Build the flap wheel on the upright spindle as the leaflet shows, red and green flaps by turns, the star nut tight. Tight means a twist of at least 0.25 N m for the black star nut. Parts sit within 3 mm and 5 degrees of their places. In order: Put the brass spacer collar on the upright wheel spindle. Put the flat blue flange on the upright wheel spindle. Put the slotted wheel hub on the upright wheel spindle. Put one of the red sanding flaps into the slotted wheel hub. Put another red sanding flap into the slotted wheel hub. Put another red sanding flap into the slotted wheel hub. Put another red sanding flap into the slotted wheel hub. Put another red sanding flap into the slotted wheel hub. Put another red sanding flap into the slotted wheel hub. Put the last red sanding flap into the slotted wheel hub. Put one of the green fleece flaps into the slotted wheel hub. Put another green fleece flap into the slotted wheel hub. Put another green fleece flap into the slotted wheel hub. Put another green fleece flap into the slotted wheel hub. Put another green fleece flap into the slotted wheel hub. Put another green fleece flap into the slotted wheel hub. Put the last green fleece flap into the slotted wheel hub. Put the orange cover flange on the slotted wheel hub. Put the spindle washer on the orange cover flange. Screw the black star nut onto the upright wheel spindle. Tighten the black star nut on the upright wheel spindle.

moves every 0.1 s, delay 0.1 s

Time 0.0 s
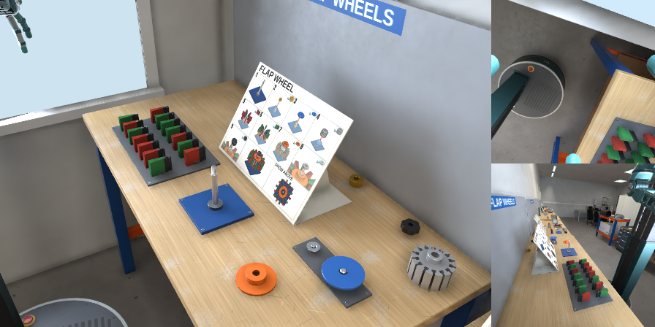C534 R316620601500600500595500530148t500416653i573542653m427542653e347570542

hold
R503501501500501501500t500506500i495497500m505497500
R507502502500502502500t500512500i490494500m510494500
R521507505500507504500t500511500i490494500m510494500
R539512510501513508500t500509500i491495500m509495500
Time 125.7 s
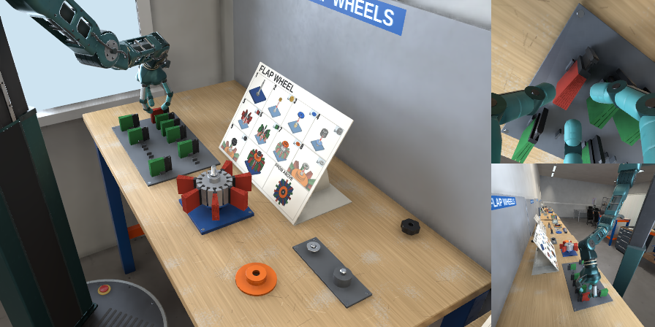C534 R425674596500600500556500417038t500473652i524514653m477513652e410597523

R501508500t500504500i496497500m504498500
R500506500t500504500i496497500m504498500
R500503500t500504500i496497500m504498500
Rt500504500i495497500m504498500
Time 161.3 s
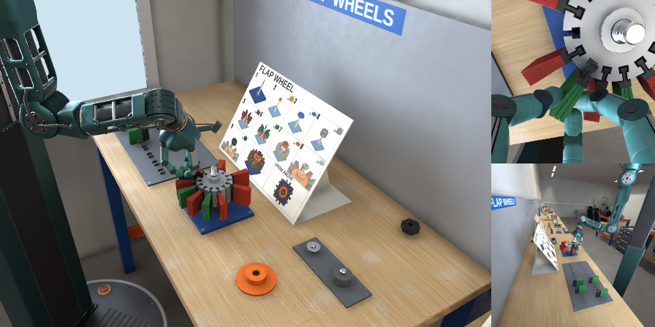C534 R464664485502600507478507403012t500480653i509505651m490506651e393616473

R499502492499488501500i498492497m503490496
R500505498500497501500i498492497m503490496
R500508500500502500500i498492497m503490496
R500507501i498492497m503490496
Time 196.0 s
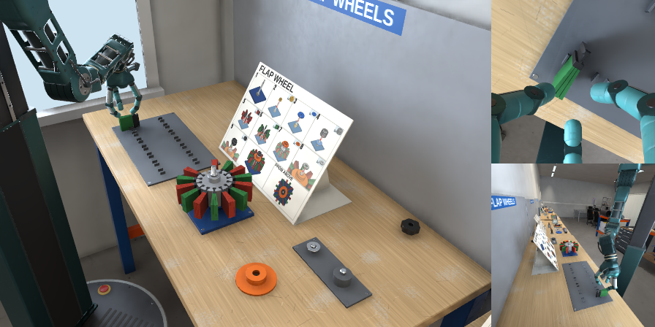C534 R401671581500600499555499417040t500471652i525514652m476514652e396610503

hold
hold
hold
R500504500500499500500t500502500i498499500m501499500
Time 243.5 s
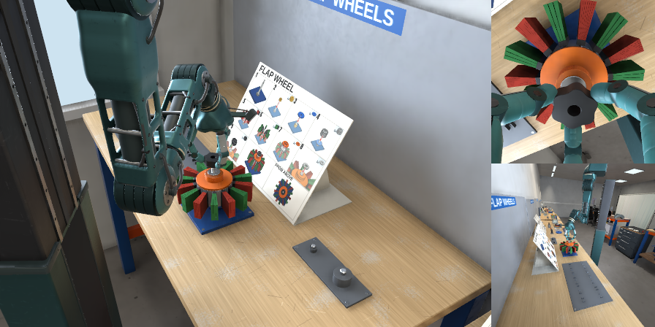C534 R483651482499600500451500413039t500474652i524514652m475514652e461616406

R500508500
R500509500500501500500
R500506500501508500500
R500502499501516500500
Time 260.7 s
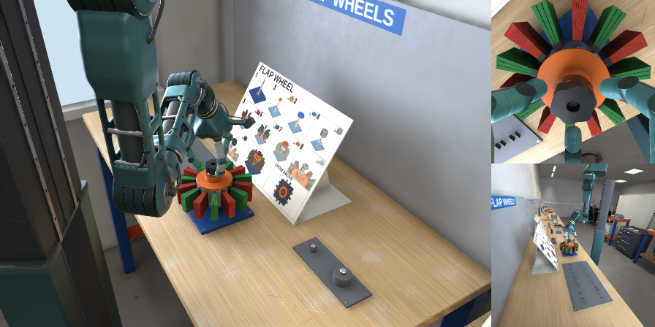C534 R483655482500600500446500416058t500463652i533519652m468519652e461616405

hold
hold
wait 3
R500501499499500500500
hold
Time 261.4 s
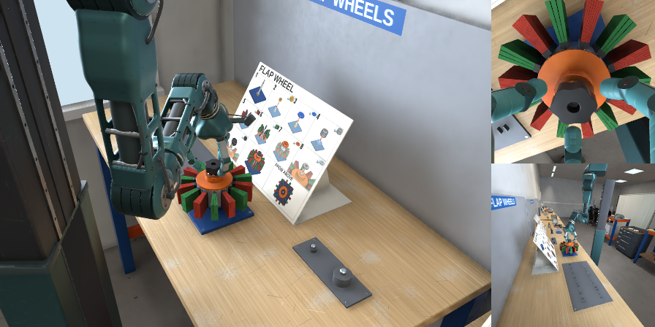C534 R483655482500600501455501411059t500463652i533519652m468519652e460616404

hold
hold
Rt500505500i496498500m504498500
R500500501
Rt500505500i496498500
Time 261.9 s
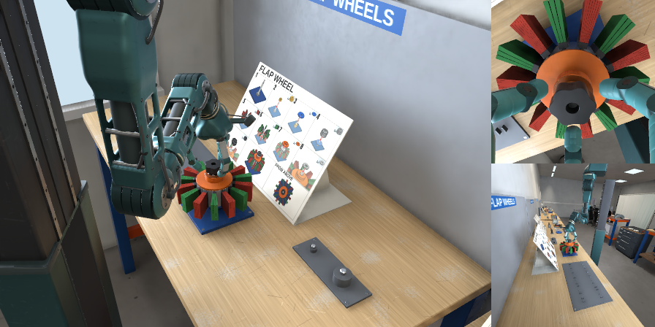C534 R483655481500600500455500411054t500465652i531518652m469518652e460616404

Rt500505500i496498500m504498500
Rt500505500i496498500
R500500500500502500500t500505500i496498500m504498500
R500500500500507500500t500499500i496498500m504498500
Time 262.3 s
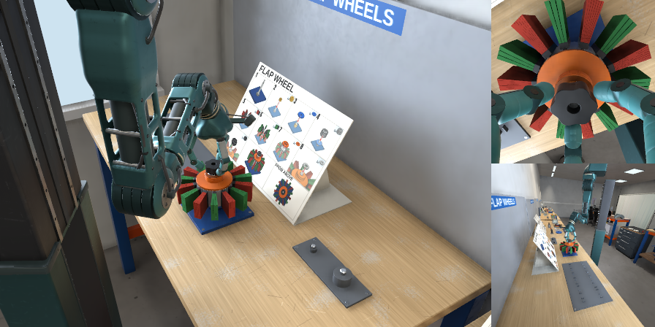C534 R483655482500600500455500411044t500471653i527516652m474515652e460616404

R500500499500513500500i501500500m504498500
R500500499500518500500t500505499i495497499m504498499
R500500500500522500500t500515495i485491494m514492494
R500500501500521500500t500522491i476486488m523487488
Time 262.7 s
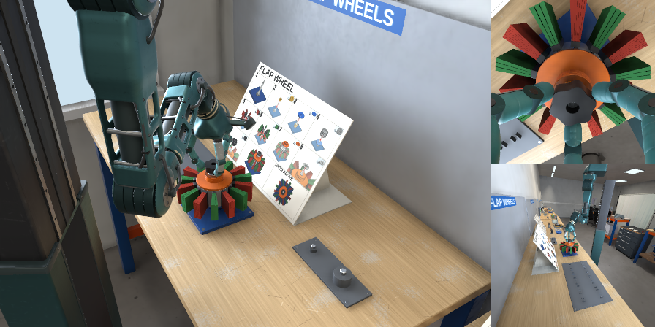C534 R483655482500600500438500422041t500471653i525515652m476514652e461616405

R500500500500518500500t500523489i474485485m526485485
R500500500500511500500t500522490
Rm525486486
R500499500500503500500i474485486
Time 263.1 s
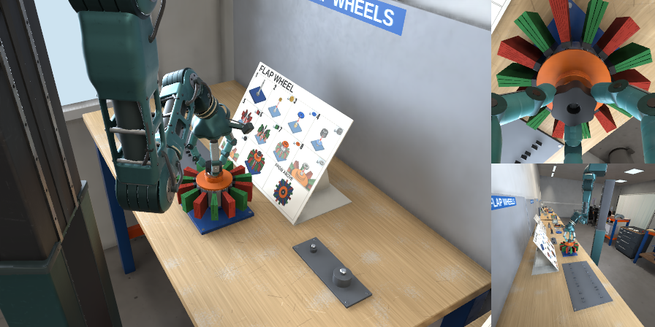C534 R483655482500600500424500435039t500473652i525514652m477513652e461616407

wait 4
R500499500500502500500
hold
hold
R500498500500499500500t500511496i486492494m513493494
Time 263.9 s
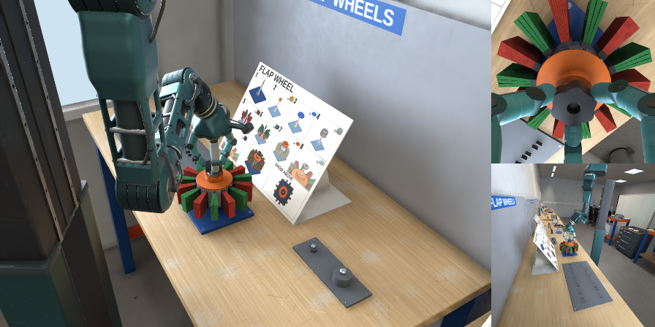C534 R483655482500600500424500435039t500473652i525514652m477513652e461616407

R500497500500497500500t500499500i499500500m501500500
R500497500500498500500i501500500m499500500
R500496500t500499500i501501500m499501500
R500493500t500499500i501501500m499501500
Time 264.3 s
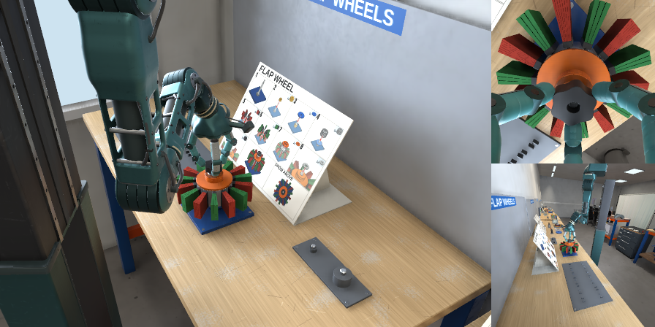C534 R483655482500600500427500432042t500471652i526515652m475514652e461616407

R500488499t500498500i502501500m498501500
R499478496499503500500t500491500i507504500m493504500
R497469492499506500500t500486500i511507500m488507500
R494464484500512500500t500487500i510506500m488507500
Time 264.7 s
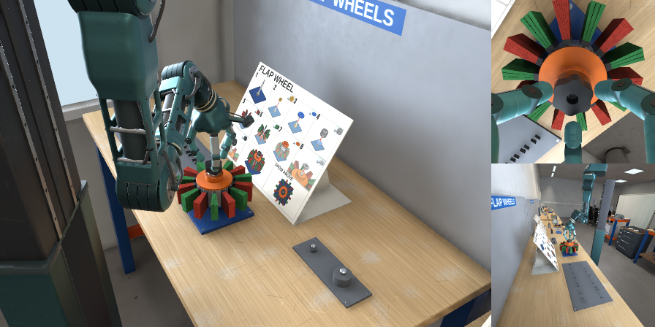C534 R483650481500600500425500434049t500467653i529517653m472516652e461616409

R492466476500518500500
R492476472499521500500
R492487474499520501500
R494495482499514501500
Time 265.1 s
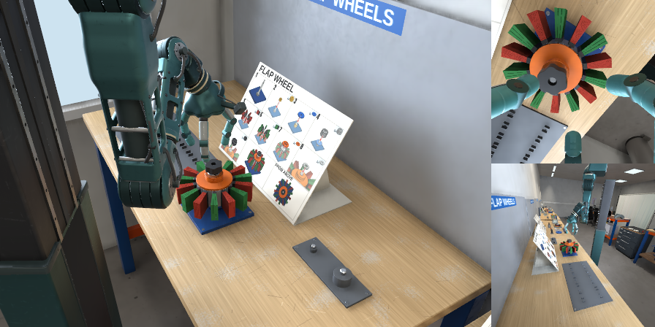C534 R480636473500600501412501452074t500454653i539522653m461522652e461616409

R497499490499508500500
hold
hold
R500500500
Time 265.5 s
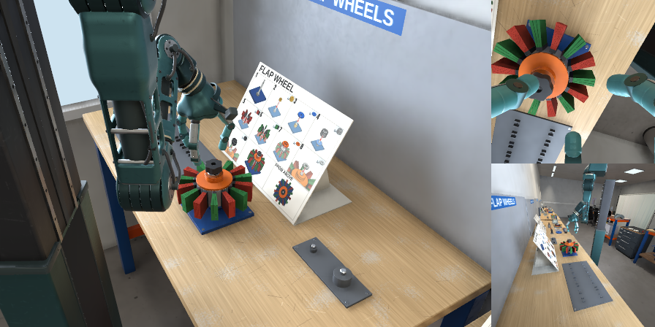C534 R479635467500600500406500465074t500454653i539523653m461523652e461616408

hold
hold
hold
hold
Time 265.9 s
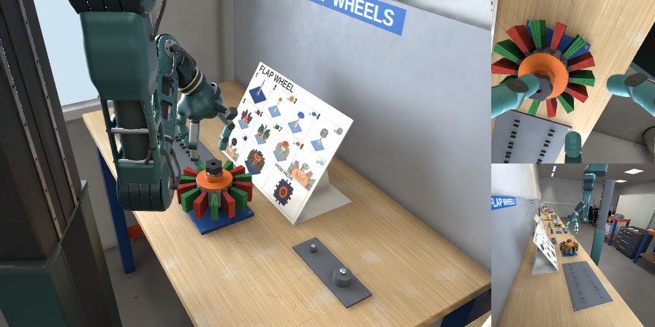C534 R479635467500600500406500465074t500454653i539523653m461523652e461616408

hold
hold
hold
hold
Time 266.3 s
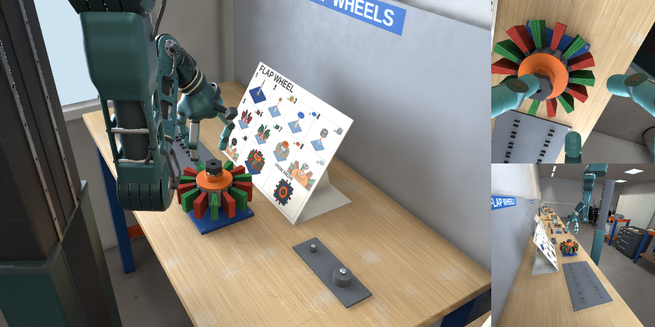C534 R479635467500600500406500465074t500454653i539523653m461523652e461616408

done
